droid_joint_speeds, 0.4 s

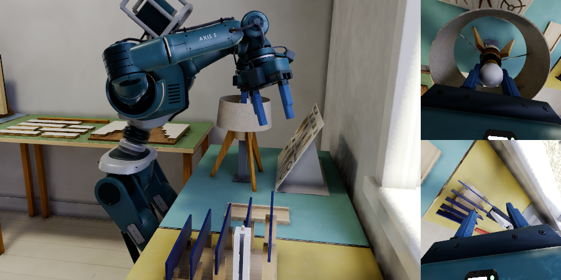R joints 141 67 -124 90 91 -92 142, 482 -471 375, 29 -21 -93, 77 -52 36, 66. L joints 120 32 -100 115 -65 85 79, 361 86 295, 0 0 -100, -1 -100 0, 44. Torso joints 393. Base. Camera 489 -1329 553, -17 95 -27, 98 18 1

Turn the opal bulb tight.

[0.00, 0.00, 0.00, 0.00, 0.00, 0.00, 0.00, 0.40, -0.21, 0.03, 0.23, 0.01, -0.14, 0.16, -2.00, 0.65, 0.000, 0.000, 0.000, 0.000]
